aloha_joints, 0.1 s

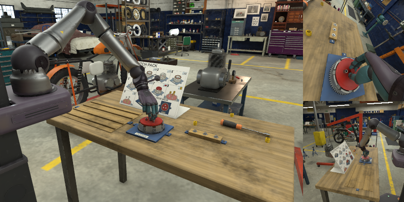R joints -14 61 -33 95 -14 42 117, 484 -194 64, -3 -3 -100, -37 -93 4, 9, tips 15 34 124, 24 58 125, 5 59 125, -11 43 56, -22 42 50. Torso joints 798. Base. Camera -245 -780 489, 73 59 -34, 63 -78 0
[-0.250, 1.062, -0.568, 1.656, -0.239, 0.732, 2.039, 0.10, 0.015, 0.034, 0.124, 0.024, 0.058, 0.125, 0.005, 0.059, 0.125, -0.011, 0.043, 0.056, -0.022, 0.042, 0.050, 0.798, 0.000, 0.000, 0.000]

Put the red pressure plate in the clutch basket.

[-0.250, 1.061, -0.569, 1.657, -0.239, 0.731, 2.039, 0.14, 0.015, 0.031, 0.124, 0.024, 0.062, 0.125, 0.005, 0.062, 0.125, -0.010, 0.043, 0.056, -0.022, 0.041, 0.051, 0.798, 0.000, 0.000, 0.000]
